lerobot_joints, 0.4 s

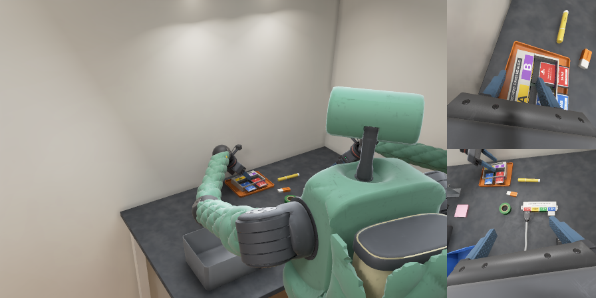R joints 35 73 -39 125 63 -58 -158, 707 -376 226, 58 28 -77, 44 -90 0, 110. L joints 60 4 -49 42 -105 64 -57, 1055 -80 43, 16 -63 -76, -97 -25 0, 62. Torso joints 714. Base. Camera -660 577 1150, 84 -27 -46, -31 -95 -2
{"right_j1.pos": 35.3, "right_j2.pos": 73.3, "right_j3.pos": -39.4, "right_j4.pos": 125.1, "right_j5.pos": 62.6, "right_j6.pos": -57.6, "right_j7.pos": -157.7, "right_grip.pos": 100, "left_j1.pos": 60.5, "left_j2.pos": 4.2, "left_j3.pos": -48.6, "left_j4.pos": 41.9, "left_j5.pos": -104.8, "left_j6.pos": 64.3, "left_j7.pos": -56.9, "left_grip.pos": 57, "t1.pos": 714.1, "forward.pos": 0.0, "left.pos": 0.0, "turn_left.pos": 0.0}

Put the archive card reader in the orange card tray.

{"right_j1.pos": 35.3, "right_j2.pos": 73.3, "right_j3.pos": -39.4, "right_j4.pos": 125.1, "right_j5.pos": 62.6, "right_j6.pos": -57.6, "right_j7.pos": -157.6, "right_grip.pos": 100, "left_j1.pos": 59.9, "left_j2.pos": 9.3, "left_j3.pos": -48.7, "left_j4.pos": 53.2, "left_j5.pos": -105.2, "left_j6.pos": 67.7, "left_j7.pos": -50.2, "left_grip.pos": 71, "t1.pos": 714.1, "forward.pos": 0.0, "left.pos": 0.0, "turn_left.pos": 0.0}
